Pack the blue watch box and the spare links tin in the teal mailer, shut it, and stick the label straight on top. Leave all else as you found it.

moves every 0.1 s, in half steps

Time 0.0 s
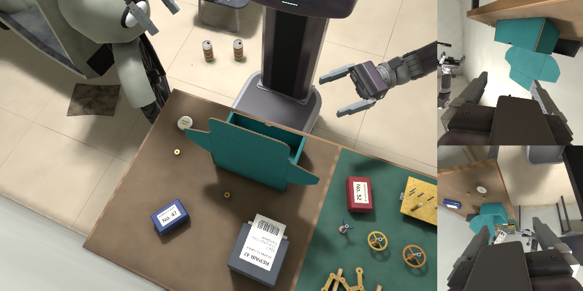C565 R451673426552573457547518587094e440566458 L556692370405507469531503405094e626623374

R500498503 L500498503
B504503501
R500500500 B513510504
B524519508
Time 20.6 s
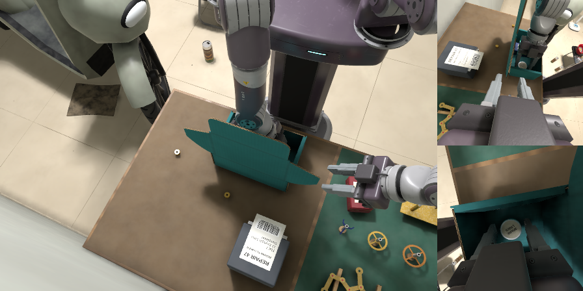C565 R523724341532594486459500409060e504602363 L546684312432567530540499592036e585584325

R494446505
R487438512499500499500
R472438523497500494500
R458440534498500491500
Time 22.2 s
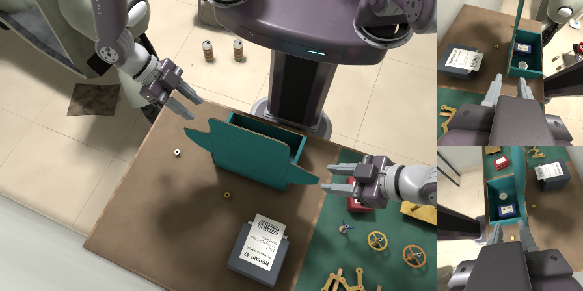C565 R469676356561574473459500409036e456572392 L546685313432567530541500591036e585584325

R447524470496500493500
R466528475496500496500
R482522484497500497500
R493514490
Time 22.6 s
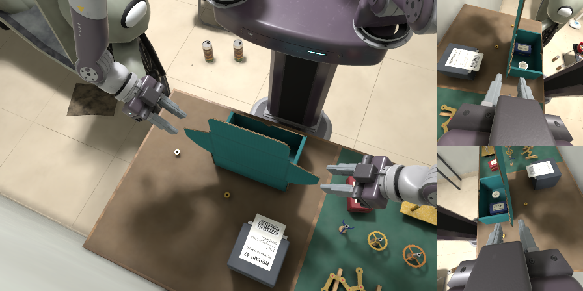C565 R461682350565571472460500408036e448581388 L546685312432567530541500591036e585584325

R499506496
hold
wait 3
L500498503
R503498503
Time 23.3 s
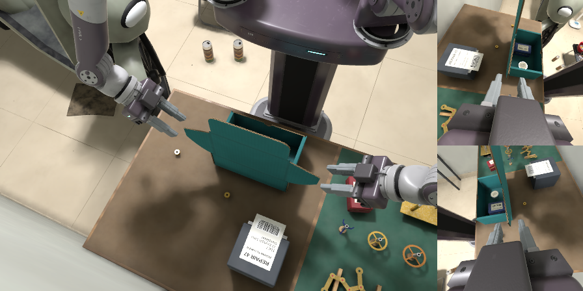C565 R460683349565571471459500409036e448582388 L546685313432567530541500591036e585584325

hold
hold
hold
R500498500
R499498499 L500498500 B499500500
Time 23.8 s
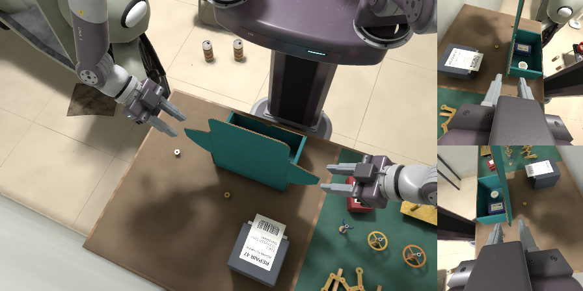C565 R461683349565571471459500409036e448582388 L546684313432567530541500591036e584584325

R499498496 L497498497 B497500500
R499498496 L497498494 B496500500
R497498494 L497498494 B494500500
R496500490 L495498491 B493500500
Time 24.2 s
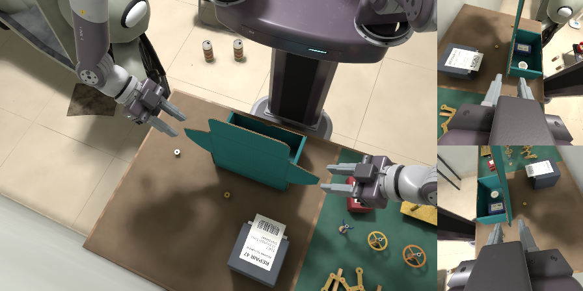C565 R461683349565571472460500409036e449583389 L546685313432567530541500591036e585585326

R493500487 L493498487 B492500500
R492498486 L494498484 B491500500
R492498483 L492498483 B490500499
R491498481 L491498481 B489500499
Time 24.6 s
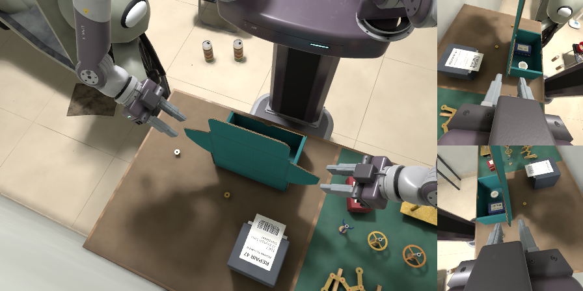C565 R460683349565571471459500409036e450584391 L546684312432567531541500591036e585586329

R489498480 L491498481 B488500500
R491498478 L489498480 B487501500
R491498476 L490500477 B486501500
R490498474 L490500474 B485500500
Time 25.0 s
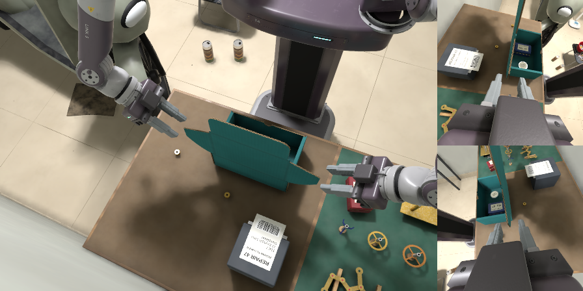C565 R461683349565571472460500409036e452587394 L546685312432567531541500591036e586589332

R488498475 L488498475 B485500499
R487498474 L485498475 B484500499
R488500473 L486498473 B484500500
R488498473 L488498473 B484500500
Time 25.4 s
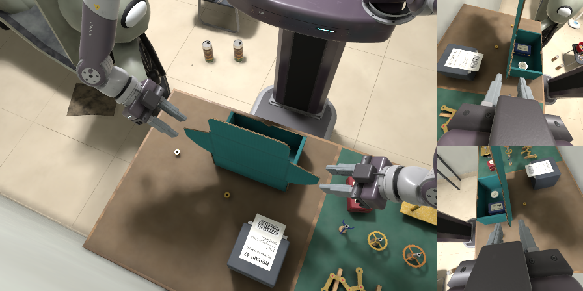C565 R460683349565571472459500409036e455590397 L546684312432567531541500591036e587592337

R487498471 L488498473 B484500499
R487498471 L486500473 B483500499
R487498474 L486498473 B483501500
R488498475 L487498474 B484501500
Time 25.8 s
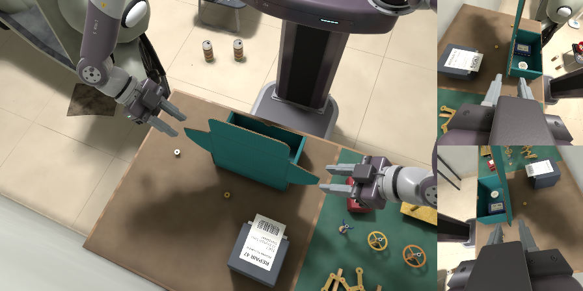C565 R460683349565571471459500409036e457594402 L545684312433567531542500591036e588596342

R488498473 L490498474 B485500500
R488500473 L490500474 B485500500
R488500475499500499500 L487498477 B485500500
R490498477 L488498478 B486500499
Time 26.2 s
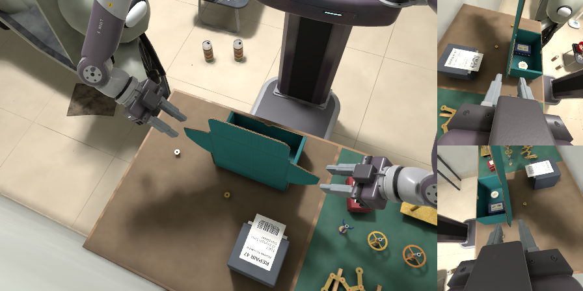C565 R460683349565570471459500409036e459599405 L546684313433567531542500591036e589601346

R491498478 L489498480 B487500499
R492498480 L489498480 B488500500
R492498483 L492500480 B489500500
R492498483 L492498483 B490500500
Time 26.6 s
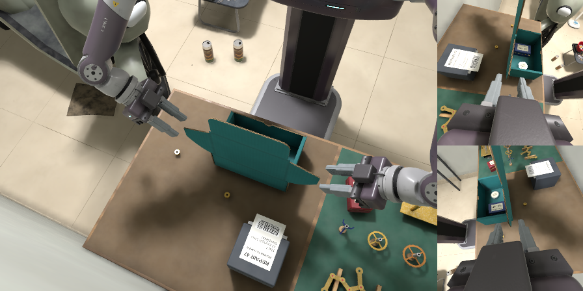C565 R460683349565570471459500409036e461604408 L545684312433567531542500591036e590606350

R494498484 L492498486 B491500500
R495500488 L495498488 B492500500
R495498491 L495498491 B493500499
R497498494 L496498493 B494500500
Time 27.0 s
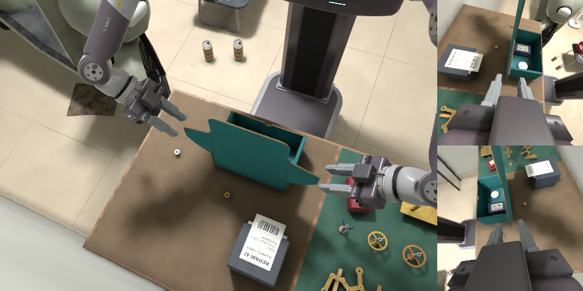C565 R460683350565570471459500409036e462608410 L545684313433567531542500591036e591609352

R499498496 L497500497 B496500500
R500498497 L499500499 B498500500
hold
hold
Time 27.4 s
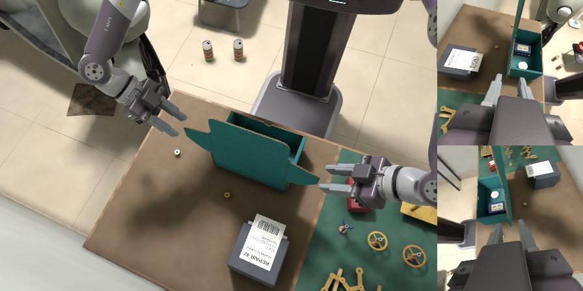C565 R460683349565570471459500409036e463609411 L545685313433567531542500591036e591610353

R501498501 L501496501
hold
hold
hold
R510508499 L491506505
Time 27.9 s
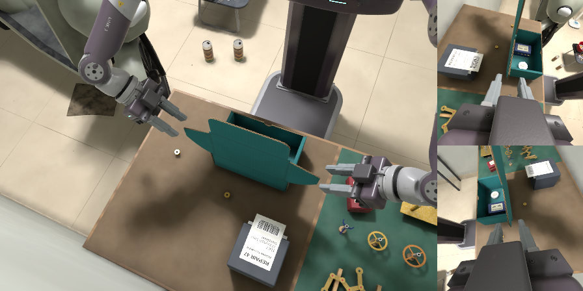C565 R460683349565570471459500409036e463608411 L545684312432567531542500591036e591610353

R520520495 L481516509
R530530491 L471526510
R534536487501500501464 L466530513500498500464
R532532490 L470526512
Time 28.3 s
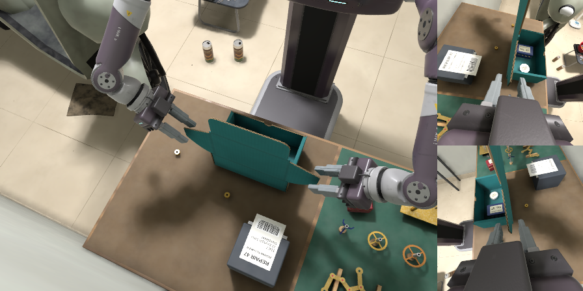C565 R466689347565571471459501409027e465611408 L539690314432567531541500591024e588613353

R523524492 L478520509
R517514498
R517514498500500500500 L487514509
R516516496500502500500 L487514509501498499500
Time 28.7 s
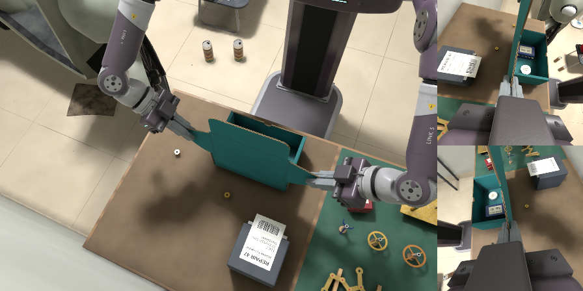C565 R467691347564571470458499409006e466612408 L538691314432567530541501591006e587615353

R517516498501508499500 L487514512501492499500
R520514501503520500500 L488512517501480499500
R522514507503532500500 L489512524501468499500
R526514511503540500500 L490512528501460499500
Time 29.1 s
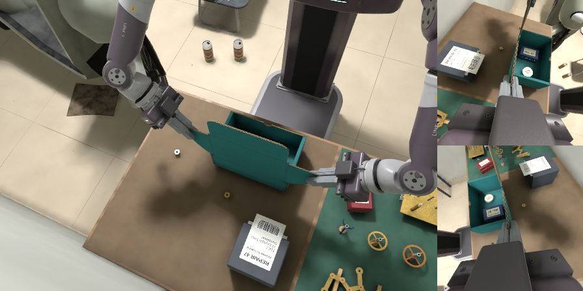C565 R468691347559570460445499417006e466605410 L538691316428566519526501597006e588607354

R528514512503544500500 L490512531501458499500
R528512512504542499500 L492510532503458497500
R528512512504540499500 L490508534503458497500
R526512511504542499500 L489508532504460496500
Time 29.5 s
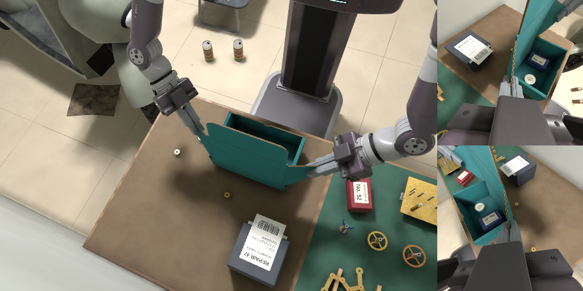C565 R472691350542569441419498441006e471594414 L538691320425565491490502599006e587594359

R526510511507542499500 L490508531504462496500
R526510511507540499500 L489508529506462497500
R527510508504540499500 L486508529506460497500
R527510505504542499500 L485506528506460497500
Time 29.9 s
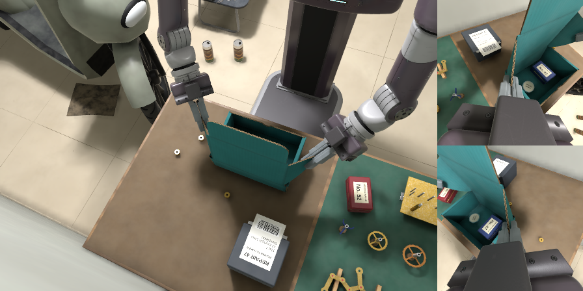C565 R476691352519570431404499472006e479588415 L536692325432565467457501590006e581589363

R525510504504542499500 L483506526506460497500
R524508502503542497500 L484506523504460499500
R521508502503544497500 L484504523504460499500
R521506499503544500500 L482504519504460499500
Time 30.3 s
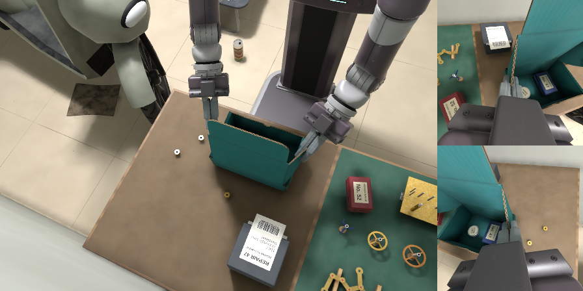C565 R480692352496570429400500506006e491586414 L534692329447566446429501570006e569587370

R520506498503544500500 L481502518503458500500
R520506495501544499500 L481502515503458500500
R520506495500542500500 L482502513500458500500
R517506498496538501500 L485502514496462501500
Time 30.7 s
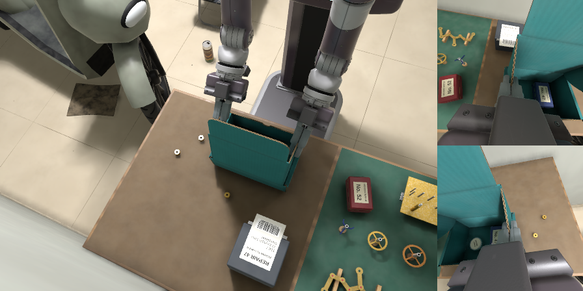C565 R484692351473570434408500539006e505587411 L530693332467566433410500544006e555587379

R513508502490530504500 L489504515490470504500
R510514507481518509500 L497510514480482511500
R508518514473508514500 L504516516473494514500
R506520516468502516500 L505520514468500516500
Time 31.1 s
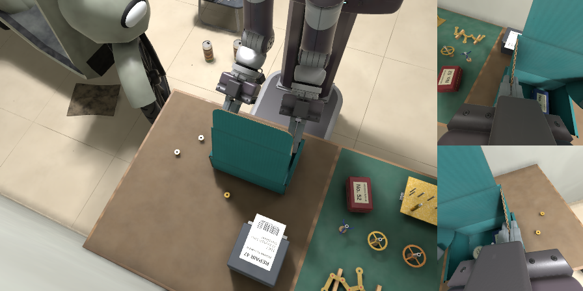C565 R487694353458558430415502552006e513594407 L529695335474554420405498530006e545595383

R506522516465498516500 L507520513465502516500
R505520514467496517500 L509518513464504514500
R504518516471494516500 L511518512467508511500
R502516514475494515500 L511516509470514506500
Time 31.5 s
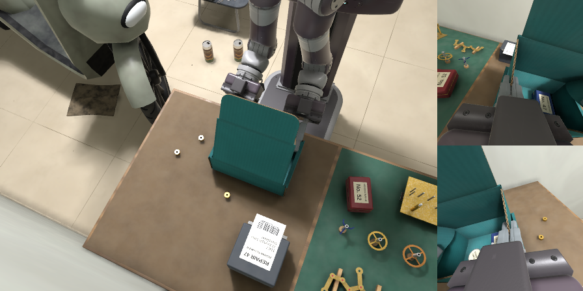C565 R488699356455534417413504549006e515611404 L530700337467529410406497534006e540616382

R504514513478496512500 L511512506473518503500
R502510509484498509500 L510508502482516501500
R503506506491498505520e500522497 L507506502489510500500e525530485
L504502502494504500500
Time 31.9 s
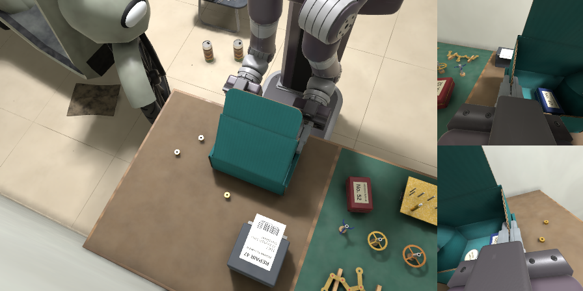C565 R488701357455521413411504546006e516622403 L532702337457516411410502544006e544628377

R501500504497500500500
hold
hold
hold
R500498503
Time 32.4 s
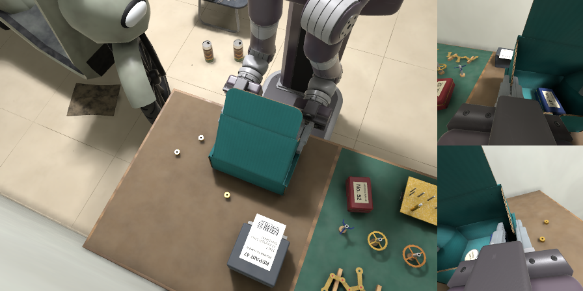C565 R488702357455520413411504546026e516622403 L532702337457515411410502544006e545628377

R502496509
R508494514
R516488529501498501500
R520480539506494503500
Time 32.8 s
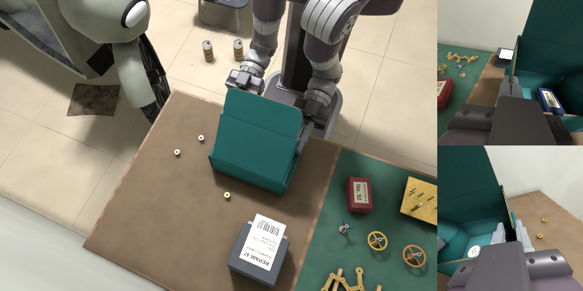C565 R491700362456521413411503545026e518621404 L532702337457515411410502544006e545628377

R517466536514482506500
R513452526524470508500
R506440519531462510500
R504428513535456511500
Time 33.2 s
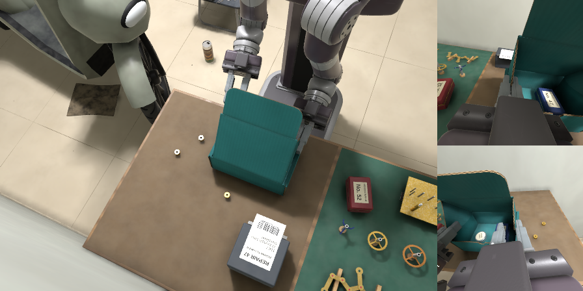C565 R493689368476536410403490522026e509604408 L532702337457515411410502544006e545628377

R504420507536454510500
R504416504535452508540
R507412499534452507540
R510414493534450507540
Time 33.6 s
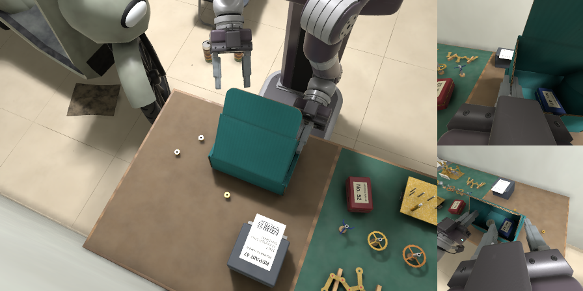C565 R495670368504558419403483483066e498573427 L532702337457515411410502544006e545628377

R512426481531450507511
R510440472529454508500
R509454462528454507500
R509466454525454507500
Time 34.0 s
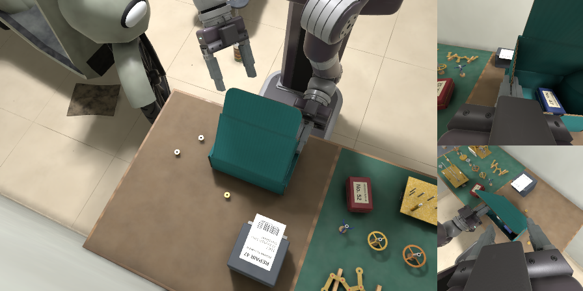C565 R497659361526575439417486446070e499560434 L532702338457515411410502544006e545628377

R512476448524454508500
R515484445525450507500
R514494444525450507500
R511504447522452507500
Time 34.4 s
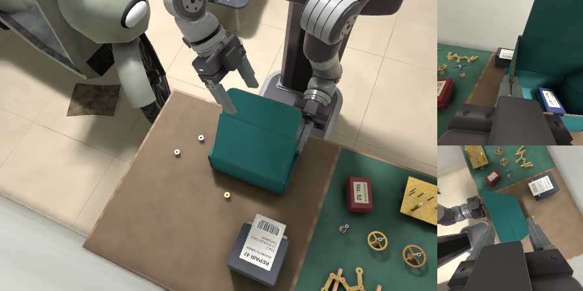C565 R500656348539586468443495418070e497566423 L532702338457515411410502544006e545628377

R512508457517460506500
R510510472510474505500
R508508488504486502500
hold
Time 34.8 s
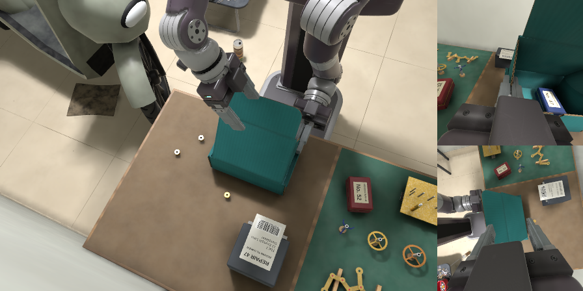C565 R501658343541589482459501409070e496576412 L532702337457515411410502544006e545628377

R501498501
hold
hold
R503512497
R507526493
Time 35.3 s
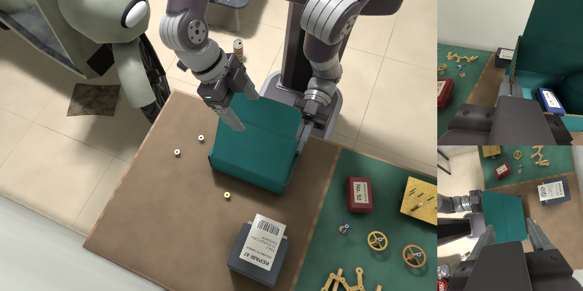C565 R501659342541589481459500409070e496576411 L532702338457515411410502544006e545628377

R512538495
R514542501499500501500
R516536515
R516526529
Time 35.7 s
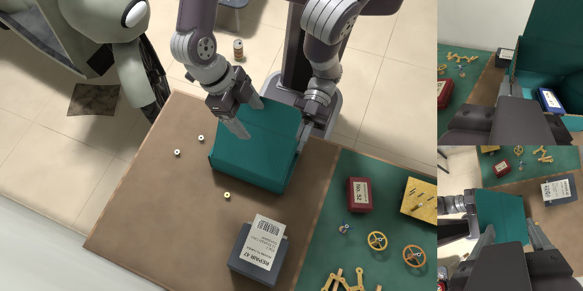C565 R504668342541589481459500409070e497579409 L532702338457515411410502544006e545628377

R514526533
R514532530
R512540525 L500496500500500500500
R509546519 L500496500
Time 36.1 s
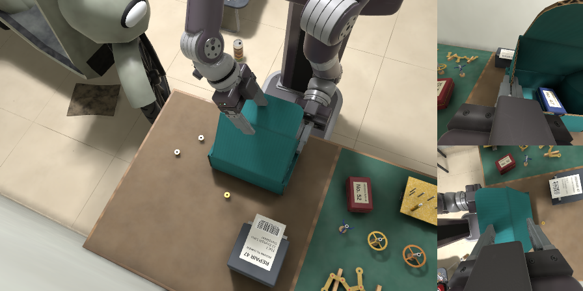C565 R507675348541589481459500409070e497579409 L532702338456515411410502544006e545629377

R504546510
R500544503
R497540494
R496538490
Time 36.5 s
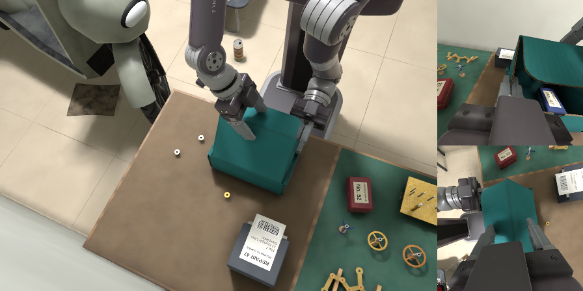C565 R507684348542589481459500409070e496584406 L532702338456515411410502544006e545628377

R495532488497500503500
R495526488494500503489
R493518487
R493512487494502503500
